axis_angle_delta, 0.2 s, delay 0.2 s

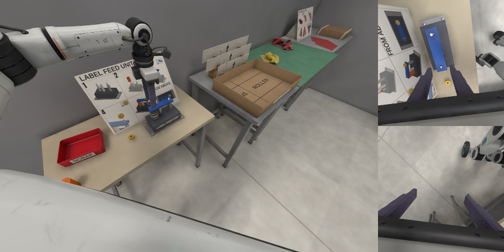R 334 -496 342, 0 0 -100, 0 100 0, 128. L 536 296 172, -4 9 -100, -68 -73 -4, 48. Camera 144 18 546, 61 15 -78, 24 -97 0

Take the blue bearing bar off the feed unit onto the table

right position: 0.0 0.0 0.0; rotation: 0.39 0.05 -0.92 0.1
left position: 2.7 -2.0 -2.4; rotation: -0.61 -0.28 0.74 8.1
